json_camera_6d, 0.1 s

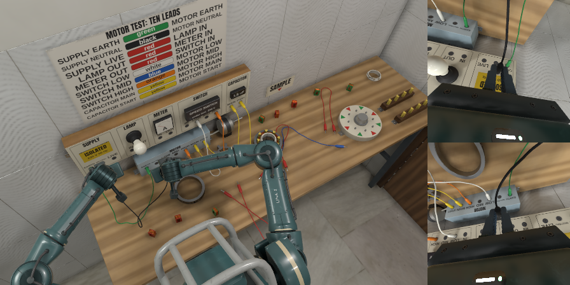R -186 100 1260, -27 5 96, -87 41 -26, 12. L -371 110 1159, -27 5 96, -87 41 -27, 12. Base. Camera 1288, -1 -56 -83
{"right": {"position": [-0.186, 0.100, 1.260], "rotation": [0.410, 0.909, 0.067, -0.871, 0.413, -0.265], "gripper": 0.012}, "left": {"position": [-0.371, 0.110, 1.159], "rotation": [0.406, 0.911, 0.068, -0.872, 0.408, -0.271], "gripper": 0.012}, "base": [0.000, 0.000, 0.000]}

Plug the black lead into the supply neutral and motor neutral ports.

{"right": {"position": [-0.195, 0.113, 1.307], "rotation": [0.407, 0.911, 0.069, -0.871, 0.410, -0.269], "gripper": 0.000}, "left": {"position": [-0.380, 0.108, 1.188], "rotation": [0.404, 0.912, 0.070, -0.872, 0.407, -0.270], "gripper": 0.000}, "base": [0.000, 0.000, 0.000]}
